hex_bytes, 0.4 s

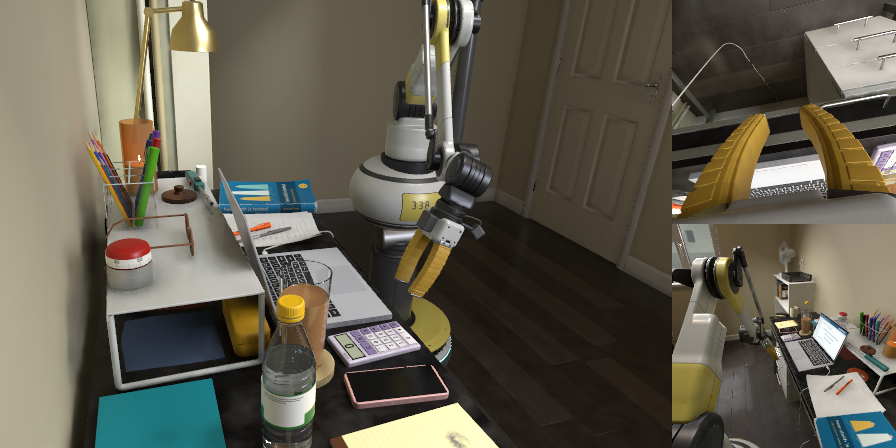R 179 517 972, -39 91 -13, 33 0 -94, 40. Camera 590, 2 37 93, 100 -5 0

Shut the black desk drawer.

81380279D8008008005E1
